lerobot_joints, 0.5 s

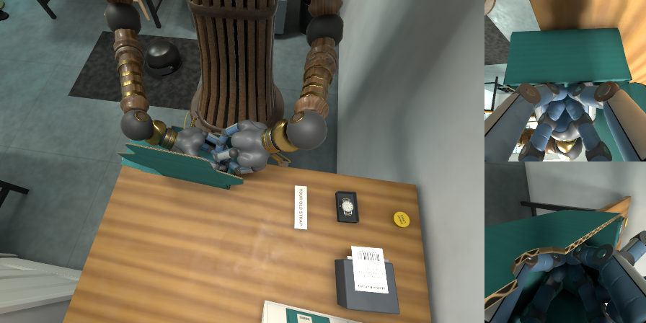R joints 34 17 -61 86 64 -70 -24, 607 109 822, 2 81 -59, 72 39 57, 1, tips 0 -10 176, 11 0 176, 2 11 176, -8 2 175. L joints 53 19 -57 98 63 -97 -121, 608 105 895, -1 -72 -70, 76 45 -48, 12, tips 0 18 181, 13 2 179, 0 -15 179, -14 0 179. Torso joints 441. Base. Camera 881 235 1531, -38 -10 -92, -17 98 -4
{"right_j1.pos": 34.3, "right_j2.pos": 17.0, "right_j3.pos": -61.0, "right_j4.pos": 86.0, "right_j5.pos": 64.1, "right_j6.pos": -70.1, "right_j7.pos": -24.0, "right_grip.pos": 1, "right_thumb_x.pos": 0.0, "right_thumb_y.pos": -9.9, "right_thumb_z.pos": 175.9, "right_index_x.pos": 11.1, "right_index_y.pos": -0.5, "right_index_z.pos": 176.1, "right_middle_x.pos": 2.4, "right_middle_y.pos": 11.0, "right_middle_z.pos": 176.2, "right_ring_x.pos": -7.7, "right_ring_y.pos": 1.7, "right_ring_z.pos": 174.9, "left_j1.pos": 52.9, "left_j2.pos": 19.0, "left_j3.pos": -57.2, "left_j4.pos": 98.0, "left_j5.pos": 62.6, "left_j6.pos": -97.5, "left_j7.pos": -120.9, "left_grip.pos": 6, "left_thumb_x.pos": 0.0, "left_thumb_y.pos": 17.5, "left_thumb_z.pos": 180.6, "left_index_x.pos": 12.8, "left_index_y.pos": 2.4, "left_index_z.pos": 179.5, "left_middle_x.pos": 0.1, "left_middle_y.pos": -14.6, "left_middle_z.pos": 179.0, "left_ring_x.pos": -14.1, "left_ring_y.pos": 0.2, "left_ring_z.pos": 179.0, "t1.pos": 441.3, "forward.pos": 0.0, "left.pos": 0.0, "turn_left.pos": 0.0}

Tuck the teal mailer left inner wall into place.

{"right_j1.pos": 34.1, "right_j2.pos": 17.0, "right_j3.pos": -61.0, "right_j4.pos": 85.3, "right_j5.pos": 64.3, "right_j6.pos": -69.7, "right_j7.pos": -24.4, "right_grip.pos": 0, "right_thumb_x.pos": 0.0, "right_thumb_y.pos": -1.8, "right_thumb_z.pos": 170.9, "right_index_x.pos": -2.9, "right_index_y.pos": -0.4, "right_index_z.pos": 168.0, "right_middle_x.pos": 0.3, "right_middle_y.pos": -4.2, "right_middle_z.pos": 167.0, "right_ring_x.pos": 3.3, "right_ring_y.pos": -0.3, "right_ring_z.pos": 167.9, "left_j1.pos": 54.6, "left_j2.pos": 19.4, "left_j3.pos": -57.6, "left_j4.pos": 99.7, "left_j5.pos": 64.6, "left_j6.pos": -98.3, "left_j7.pos": -120.1, "left_grip.pos": 4, "left_thumb_x.pos": 0.0, "left_thumb_y.pos": 13.5, "left_thumb_z.pos": 179.3, "left_index_x.pos": 52.7, "left_index_y.pos": 17.2, "left_index_z.pos": 188.2, "left_middle_x.pos": 0.1, "left_middle_y.pos": -13.3, "left_middle_z.pos": 178.1, "left_ring_x.pos": -13.9, "left_ring_y.pos": 0.3, "left_ring_z.pos": 179.0, "t1.pos": 441.2, "forward.pos": 0.0, "left.pos": -0.1, "turn_left.pos": 0.0}
